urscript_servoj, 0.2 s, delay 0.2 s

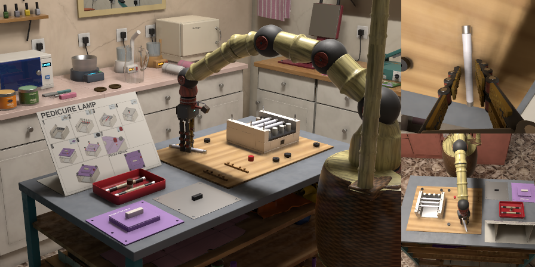R joints 0 53 19 49 0 57 -12, 818 0 31, 1 0 -100, -20 98 0, 28. Torso joints 264. Base. Camera -692 1731 844, 61 -73 -31, -77 -64 0
servoj([0.0008, 0.9298, 0.3338, 0.8637, -0.0025, 0.9978, -0.2052])
rq_move(200)
set_torso([0.264])
set_base([0.000, 0.000, 0.0000])

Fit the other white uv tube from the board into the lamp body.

servoj([0.0004, 0.9313, 0.3327, 0.8621, -0.0027, 0.9989, -0.2047])
rq_move(254)
